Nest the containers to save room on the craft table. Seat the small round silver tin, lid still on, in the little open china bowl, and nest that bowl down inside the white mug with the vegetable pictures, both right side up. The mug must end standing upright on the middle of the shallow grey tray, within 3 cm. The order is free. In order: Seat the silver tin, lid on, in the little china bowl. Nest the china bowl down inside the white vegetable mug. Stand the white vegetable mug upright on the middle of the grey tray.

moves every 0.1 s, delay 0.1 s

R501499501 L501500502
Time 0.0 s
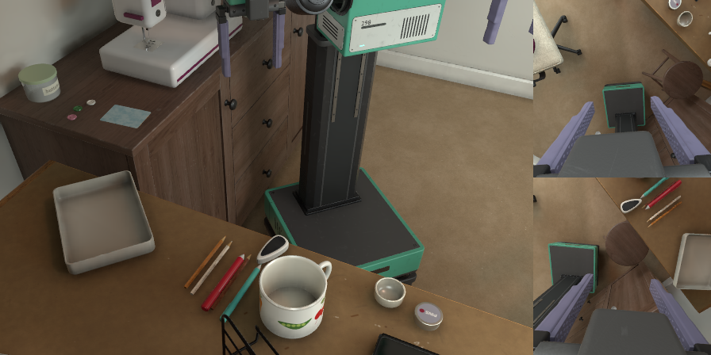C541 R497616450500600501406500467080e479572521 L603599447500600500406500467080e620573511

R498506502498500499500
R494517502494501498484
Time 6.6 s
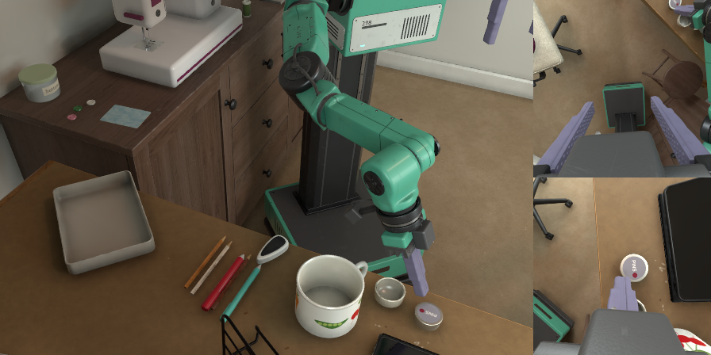C541 R569683383533591477442500418000e523631467 L603599447500600500406500467080e620572511

R502498498499506499540
R503498494498512499540
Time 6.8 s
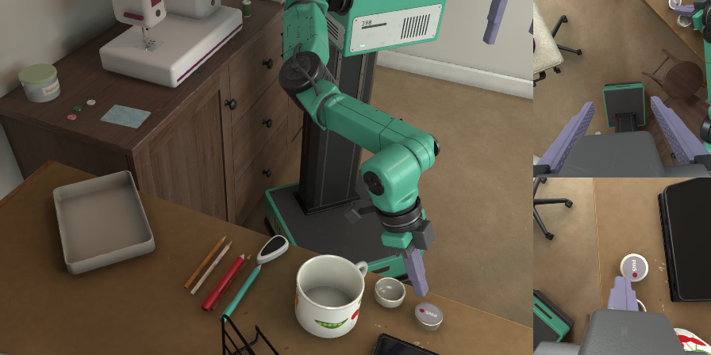C541 R569683383533591476441500419000e523631467 L603599446500600500406500467080e620572511

R504499491497515498540e502501500
R505500489497516498540
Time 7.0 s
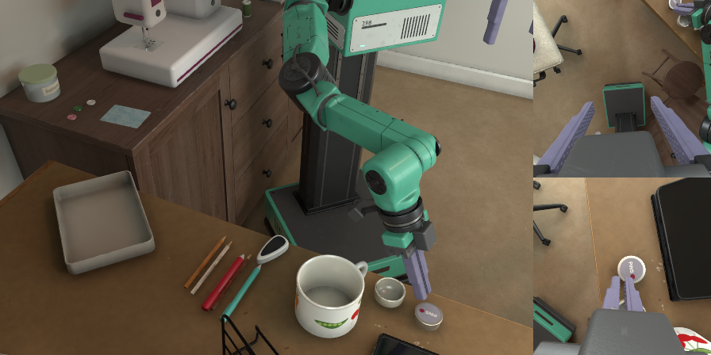C541 R570683381531591472433500426036e523632467 L603599447500600500406500467080e620572511

R504501489497516498524
R504502491498515498500
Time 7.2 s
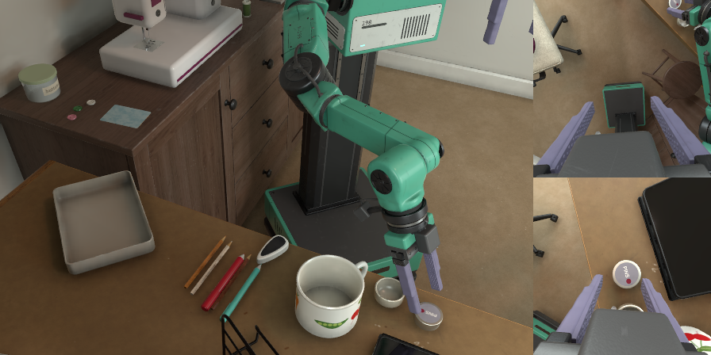C541 R570684378529589466425500434064e525632467 L603599447500600500406500467080e620572511

R503504495498509499500
R501506498499503500500
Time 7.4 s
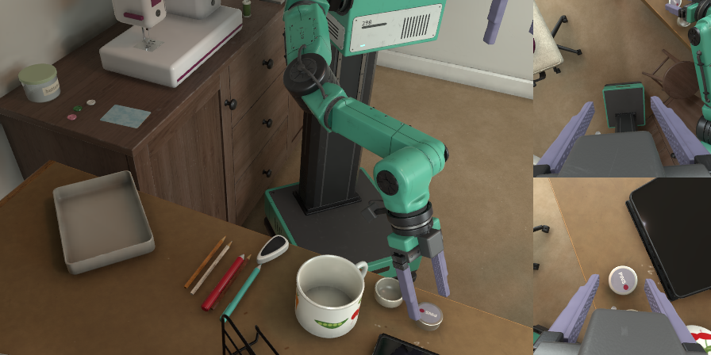C541 R571685376527589462418500442064e527633468 L603599446500600500406500467080e620572511

R500508501
R501507501
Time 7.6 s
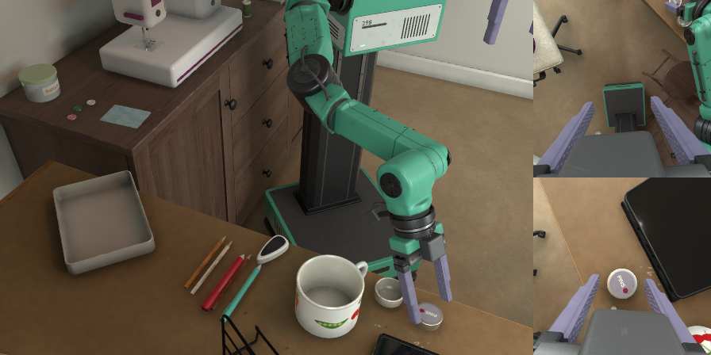C541 R571687375526589462418500443064e528633468 L603599447500600500406500467080e620572511

R500506502
R500503502
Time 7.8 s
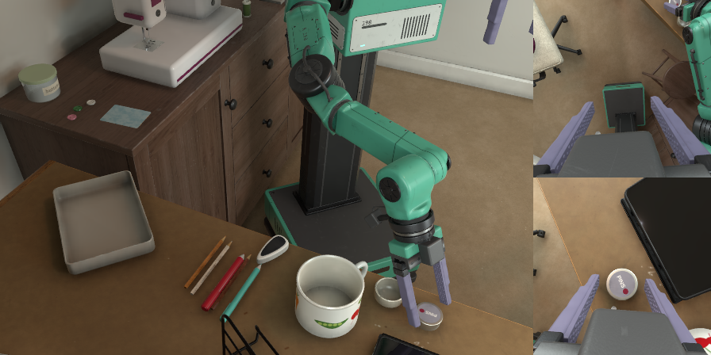C541 R571688375526589462418500443064e528633468 L603599446500600500406500467080e620572511

hold
hold
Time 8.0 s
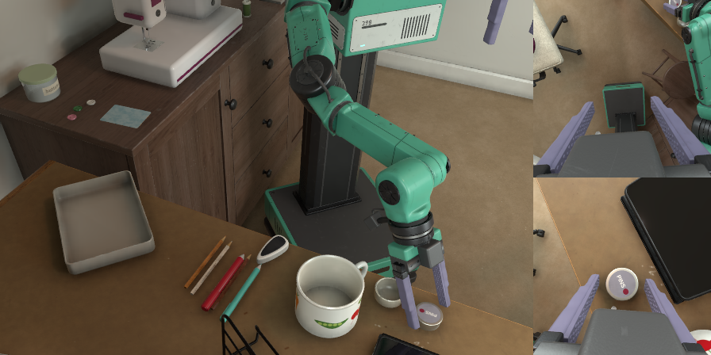C541 R571689375526589462418500443064e529633468 L603599446500600500406500467080e620572511

R500499502500500500460
R500499502500500500460
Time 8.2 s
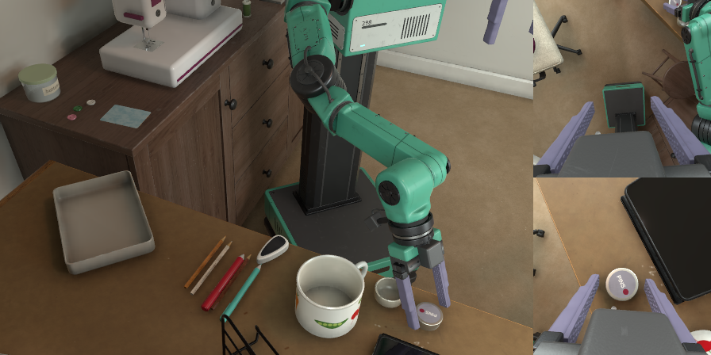C541 R571689375526589462418500443064e529633468 L603599447500600500406500467080e620572511

R501499502499500500460
R501498502499500500490
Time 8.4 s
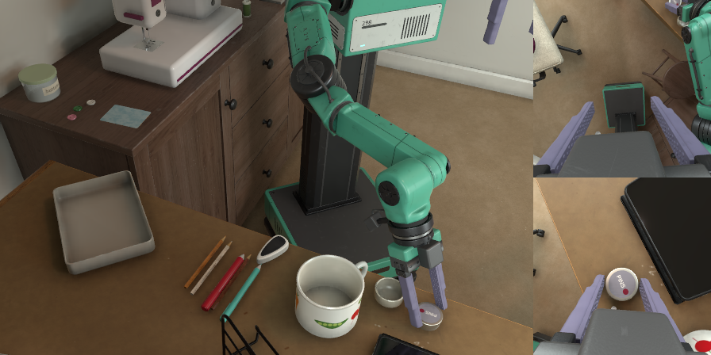C541 R571689375526588462418500443047e528633468 L603599446500600500406500467080e620572511

R500498502500500500490
R499499502500500500490
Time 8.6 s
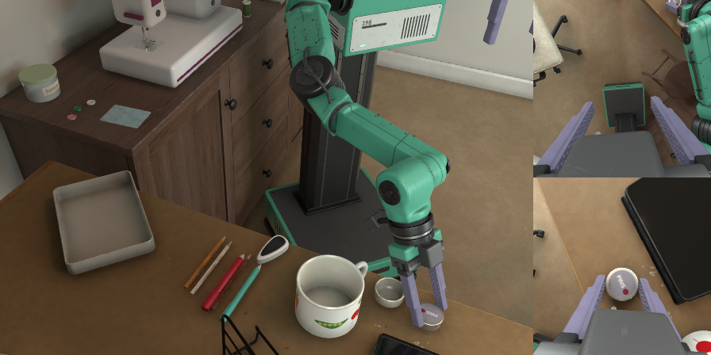C541 R572689375526588461418500443047e528633468 L603599447500600500406500467080e620572511

hold
hold
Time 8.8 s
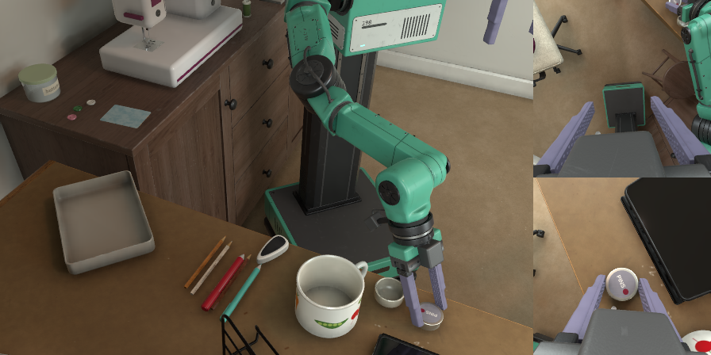C541 R571689375526588461418500443047e528634468 L603599446500600500406500467080e620572511

hold
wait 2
R500488502
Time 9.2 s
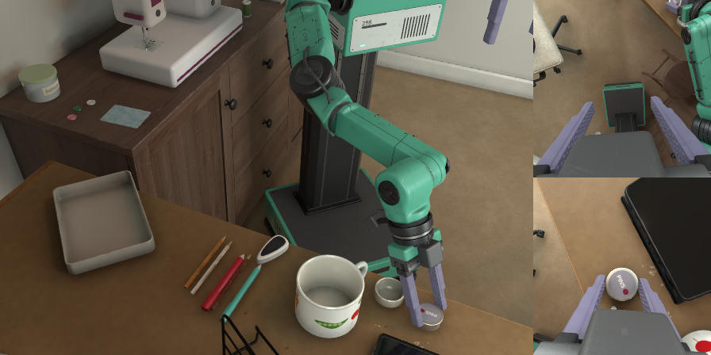C541 R571689375527588461418500443047e528634468 L603599447500600500406500467080e620572511

R498477504
R490469510
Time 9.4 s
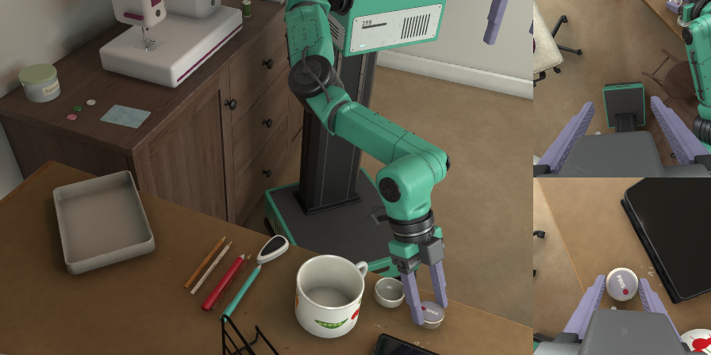C541 R571685375526588461418500443047e526633468 L603599446500600500406500467080e620572511

R482469516
R473479522
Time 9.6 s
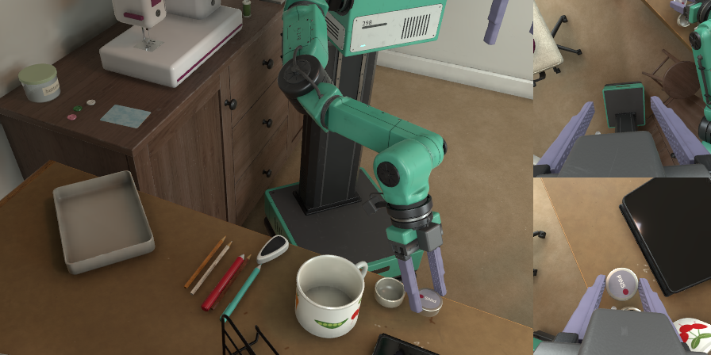C541 R567678378526588461418499443047e519634469 L604599446500600500406500467080e620572511

R469491525e458505511
R476503520
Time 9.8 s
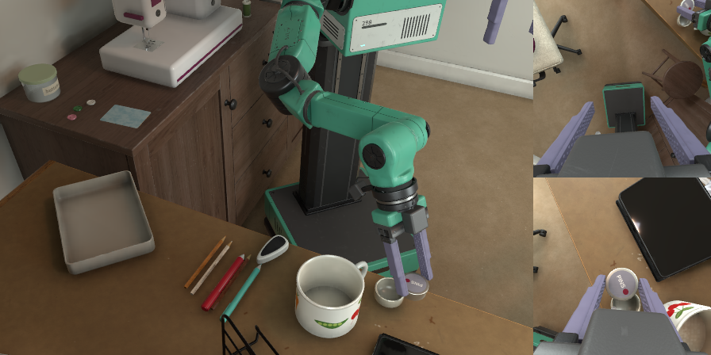C541 R560676383526588460418499443047e509635471 L603599447500600500406500467080e620572511

R487510512
R495508506
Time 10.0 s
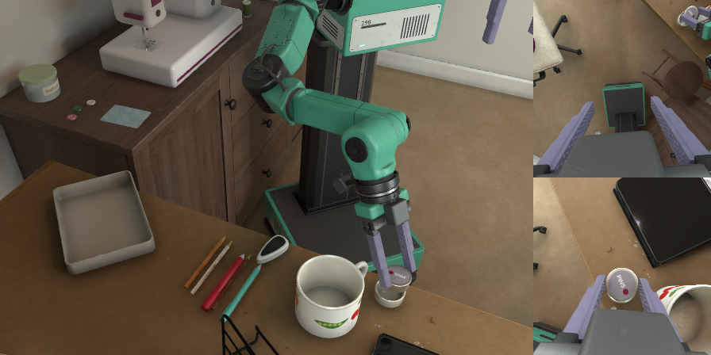C541 R557678386527588461418500443047e505636473 L603599447500600500406500467080e620572511

hold
hold
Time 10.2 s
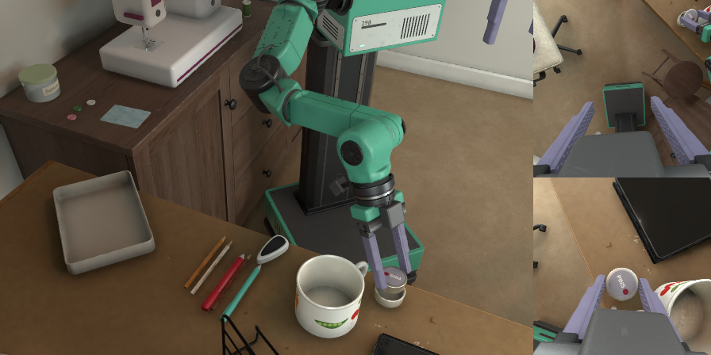C541 R557679386526588461418500443047e504636474 L604599446500600500406500467080e620572511

hold
hold
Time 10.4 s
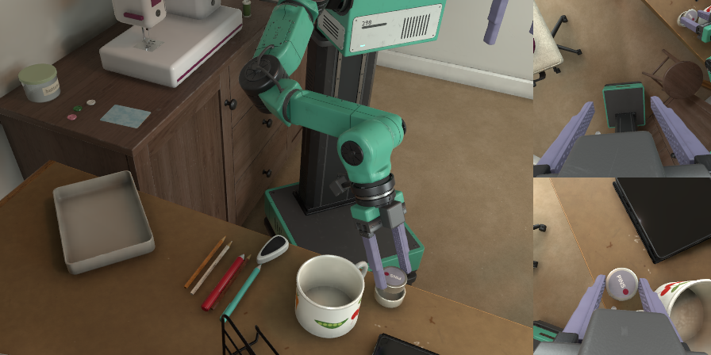C541 R557679386526588461418500443047e504636474 L603599447500600500406500467080e620572511

hold
R501499500
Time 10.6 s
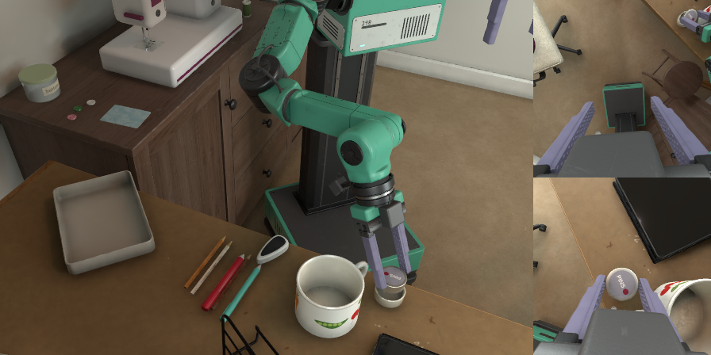C541 R557679386526588461418500443047e504636474 L603599447500600500406500467080e620572511

hold
hold
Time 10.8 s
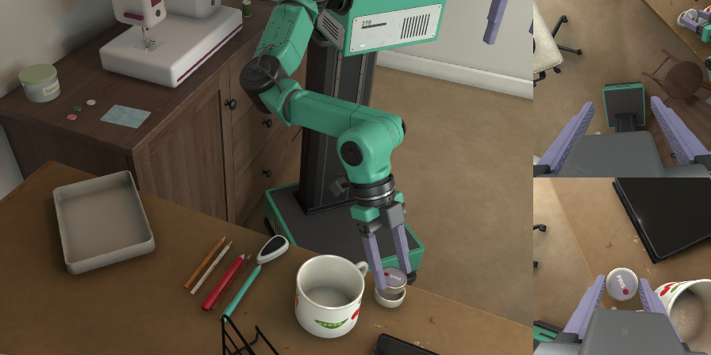C541 R557679386526588461418500443047e504636473 L603599446500600500406500467080e620572511

hold
R500502502
R500506502
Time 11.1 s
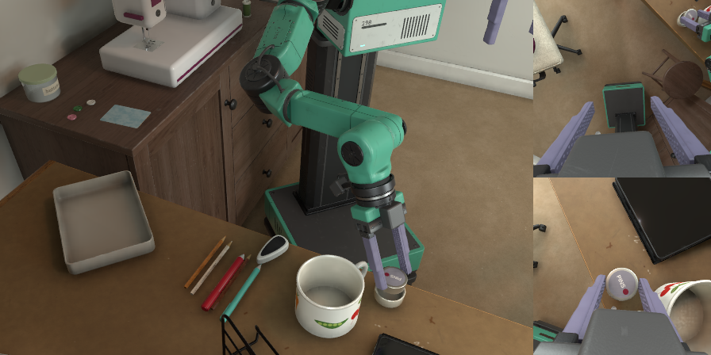C541 R557679386526588461418500443047e504637474 L603599447500600500406500467080e620572511

R500508501
R501509501
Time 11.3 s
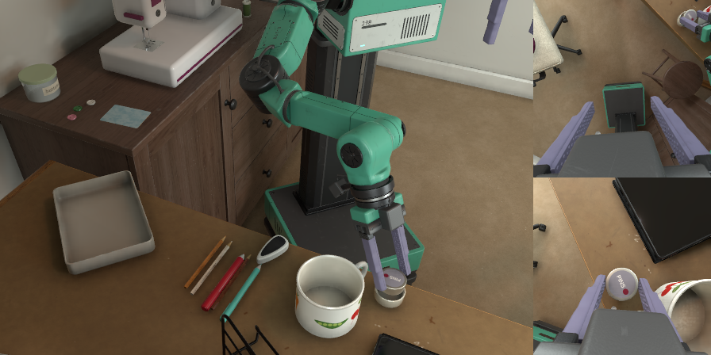C541 R557681386526588461418500443047e504637474 L603599447500600500406500467080e620572511

R501508502
R500506502
